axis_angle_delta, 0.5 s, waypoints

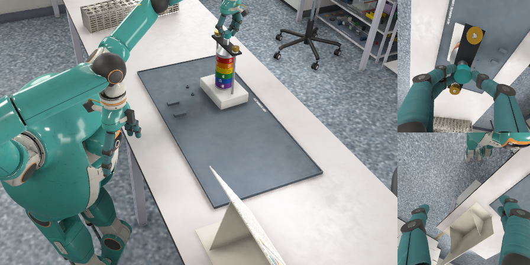R 319 -191 367, 0 0 -100, 1 100 0, 126, tips 0 -75 146, 12 74 147, -12 74 147. L 366 602 304, -8 4 -100, -49 -87 1, 25, tips 0 21 145, 12 -21 147, -12 -21 146. Base. Camera 750 -881 1108, -24 72 -65, 95 32 1

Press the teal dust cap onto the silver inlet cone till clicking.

right position: 0.0 0.0 0.0
left position: 0.0 0.0 -1.7; rotation: -0.28 -0.96 -0.04 0.2; gripper: 1.0; thumb: 0.0 -1.7 -0.7; index: 0.0 1.4 -0.5; middle: 0.0 1.3 -0.4
base: 0.0 0.0 0.0
